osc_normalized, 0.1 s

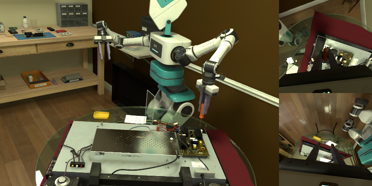R 480 -132 308, 0 57 -82, -100 -1 0, 46. L 108 609 217, 0 0 -100, -11 99 0, 23. Base. Camera 923 1664 888, -34 -84 -42, -94 35 6

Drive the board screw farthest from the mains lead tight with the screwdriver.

[0.000, 0.000, 0.000, 0.000, 0.000, 0.000, 0.29, 0.000, 0.001, -0.014, 0.001, 0.001, -0.156, 1.00, 0.000, 0.000, 0.000]
